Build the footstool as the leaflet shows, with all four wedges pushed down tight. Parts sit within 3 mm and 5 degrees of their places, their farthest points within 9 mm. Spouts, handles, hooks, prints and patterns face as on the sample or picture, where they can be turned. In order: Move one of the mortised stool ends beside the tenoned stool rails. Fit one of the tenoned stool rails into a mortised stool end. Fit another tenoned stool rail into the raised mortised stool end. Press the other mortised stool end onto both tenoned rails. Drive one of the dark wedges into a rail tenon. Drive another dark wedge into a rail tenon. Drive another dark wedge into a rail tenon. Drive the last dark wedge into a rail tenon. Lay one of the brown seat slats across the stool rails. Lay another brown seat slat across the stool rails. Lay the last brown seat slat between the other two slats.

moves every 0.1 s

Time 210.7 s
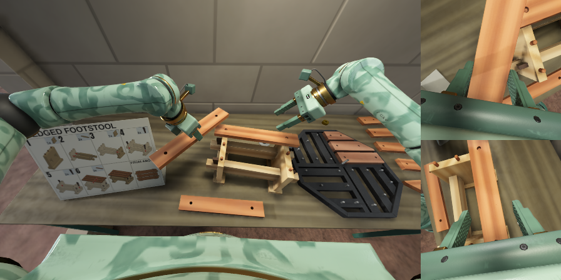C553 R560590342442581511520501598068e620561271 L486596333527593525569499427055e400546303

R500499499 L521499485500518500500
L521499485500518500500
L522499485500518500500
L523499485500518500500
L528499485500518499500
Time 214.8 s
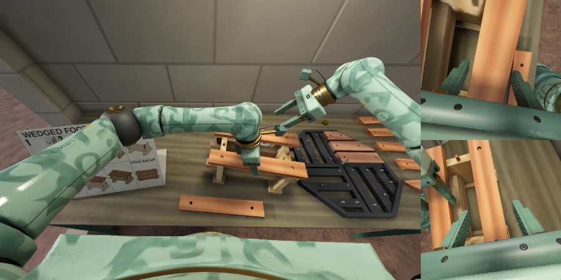C553 R561589342442581511520501598068e620560271 L539610309537593492481499402068e447559309

L495483498501500499504
L487476495
L476473492502500499505
L465474488503500499500
L457477486503499498500e456490500
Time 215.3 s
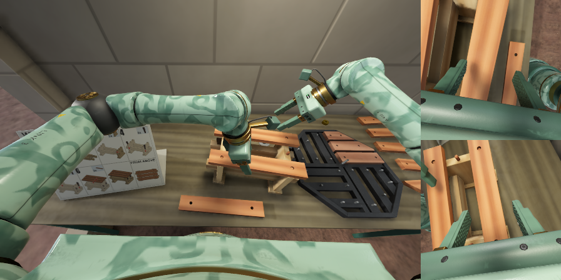C553 R560589342442581511520501598068e620561271 L527597306539592496481504402075e436552312

L453480485502499498500
L453485485499499497500
L454491485496498497500
L461501485495497497500
L472514485495498497500
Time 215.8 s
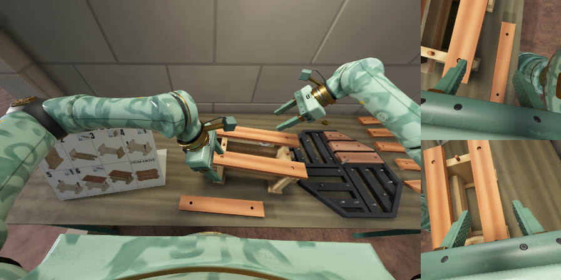C553 R561590342442581511520501598068e620561271 L504593298545589495486501401075e410551307

L486529484496498497500
L498541484498498497500
L505547484499498497500
L507549484500499497500
L507549484500499497500
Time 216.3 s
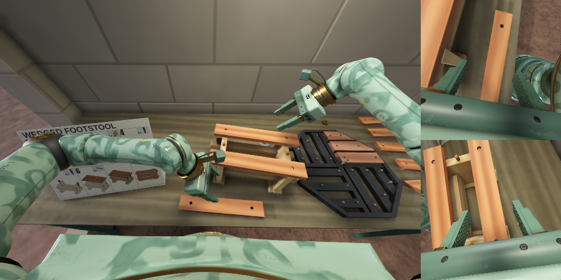C553 R561590342442581511520501598068e620561271 L504617290550586493489499401075e405569298

L507549484500498498500
L507545486500498498500
L506540489500499498500
L505530493
L503518497
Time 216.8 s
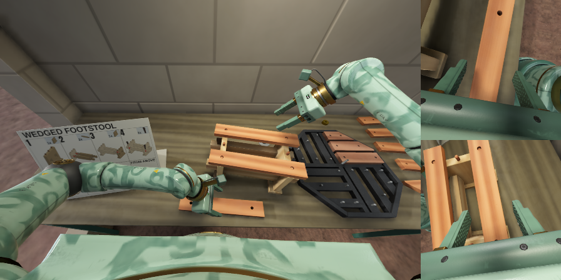C553 R561590342442581511520501598068e620561271 L508638284553585494490499400075e407584288

L501509499
Le500505496
hold
hold
hold
L501503500
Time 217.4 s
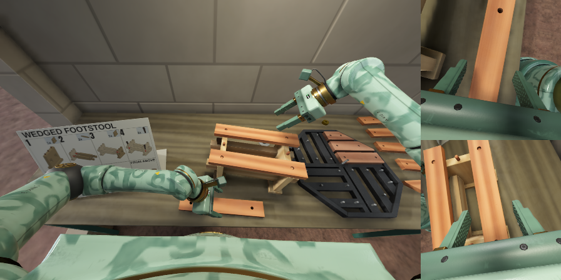C553 R561589342442581511520501598068e620560271 L508639284553585494490499400075e407586286

L501506500
L502511500
L503515499500500499500
L503515499
L503512499
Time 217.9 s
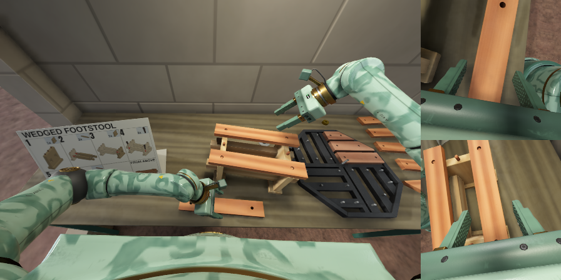C553 R561589342442581511520501598068e620560271 L509645284553584494491499400075e408588284

L502508500
L501505500
hold
hold
L499499500500499500460
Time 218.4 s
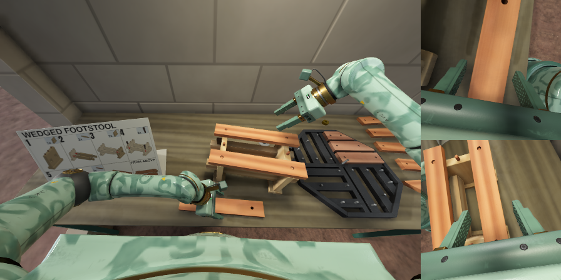C553 R561589342442581511520501598068e620560271 L510648284553584494491499400075e409589284

L499500500500499500460
L500500499500500500460
L500500499500500500490
L500500500500500500490
L500500500501500500490
hold
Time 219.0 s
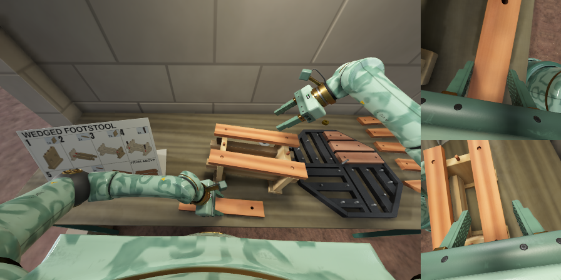C553 R561589342442581511520501598068e620560271 L510648284553584495491499400055e409589283

hold
hold
hold
R500494500 L499494500
R500487500 L498486501
R500479499 L493474503499501500500
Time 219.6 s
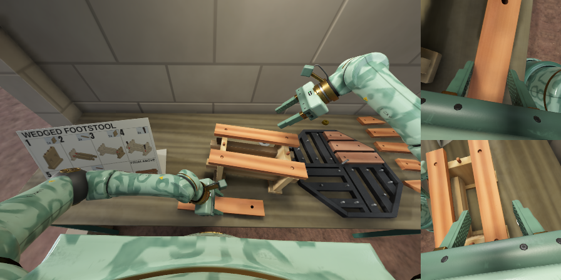C553 R560586342442581511520501598068e620559272 L509643284553585495491499400055e408588284

R500473499 L485465505498502501500
R499476500 L476460510498502501500
R499484500 L470459513497503501500
R499492499 L466459514497503501500
L465458515497503501500
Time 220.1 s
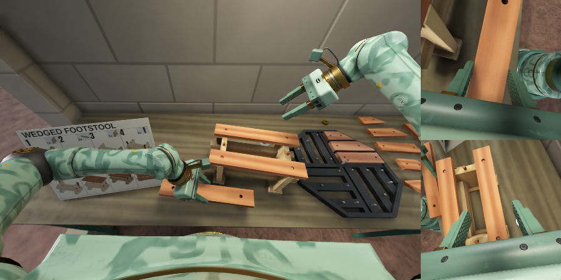C553 R560577342442581511520501598068e621555274 L494622291551585489487495401055e396572290

L467459515497503501500
L470458515496502501500
L480456516496500499500
L492455517496498497500
L506455519497496497500
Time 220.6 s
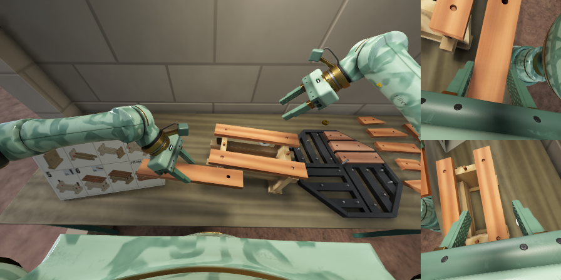C553 R560577342442581511520501598068e621555274 L484599300552584483487489402055e385555290

L518458521498494498500
R501500500 L529469520499495499500
L537482519499496500500
L545495517500499499500
L549505515501501498500
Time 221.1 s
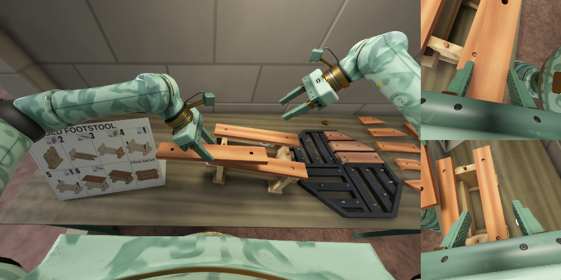C553 R560577342442581511520501598068e621555274 L503589310554583485492487401055e400549303

L551510513501502498500
L552510514501502498500
L552509516502502499500
L551508519504503499500
L546507521507504500500
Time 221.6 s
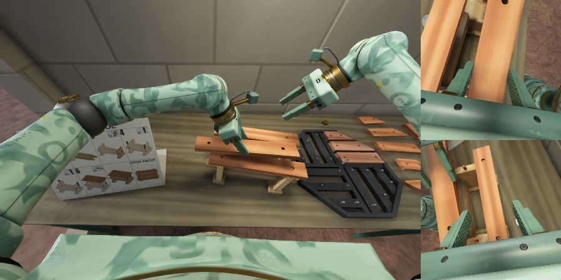C553 R560577342442581511520501598068e620555274 L531594319554583484486490401055e428553311

L540507522508505501500
L529509519507504501500
L518512513505502500500
L508512507503501500500
L502509502
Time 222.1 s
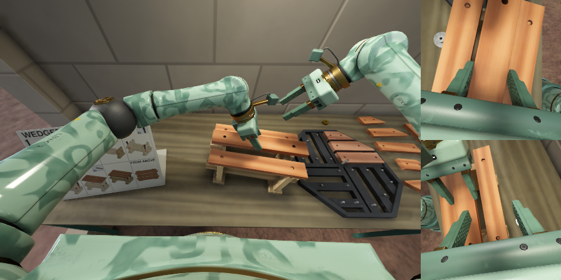C553 R560577342442581511520501598068e621555274 L542599326552585489481499402055e444554311

L500505500
hold
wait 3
L499500500
L499501500
L499504499
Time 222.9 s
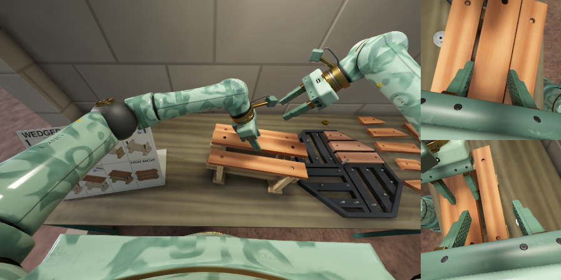C553 R560577342442581511520501598068e621555274 L542601326552585489481499402055e444555311

L500506499
L500506499499500500500
L500505500
L500505500
L500505499
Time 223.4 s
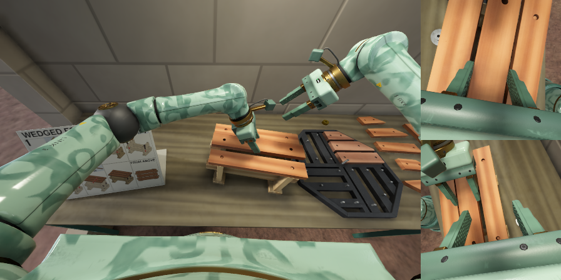C553 R560577342442581511520501598068e621555274 L542604326552585488481498402055e445558310

L500504499
L500504499
hold
hold
hold
